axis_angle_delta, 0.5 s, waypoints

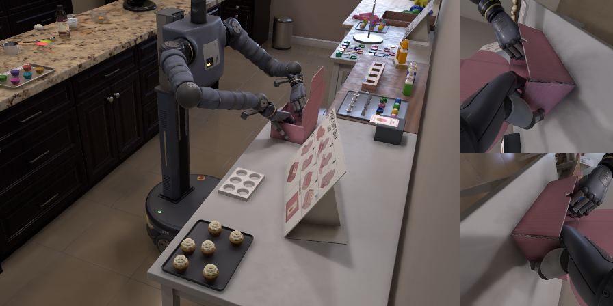R 563 -89 20, 60 -2 -80, -10 99 -9, 5, tips 12 37 123, 21 57 124, 4 59 124, -12 57 120, -28 60 109. L 544 117 38, 57 1 -82, -14 99 -8, 23, tips 15 -32 123, 21 -71 124, 4 -70 125, -12 -68 121, -28 -72 109. Base. Camera 1232 -1685 964, -44 74 -52, 85 52 3

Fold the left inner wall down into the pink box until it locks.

right position: 0.1 -0.1 -1.0; rotation: -0.67 -0.42 0.61 0.4; gripper: 0.0; thumb: 0.4 1.6 -0.6; index: 0.0 -0.4 -0.1; middle: 0.0 0.0 0.0; ring: 0.0 0.0 0.0; little: 0.0 0.0 0.0
left position: 0.2 -0.4 0.7; rotation: -0.85 0.47 0.26 2.7; gripper: 4.9; thumb: 0.0 1.7 0.0; index: 0.0 -1.5 0.1; middle: 0.0 -1.0 0.0; ring: 0.0 -0.9 0.0; little: 0.0 -0.7 0.0
base: 0.0 0.0 0.0
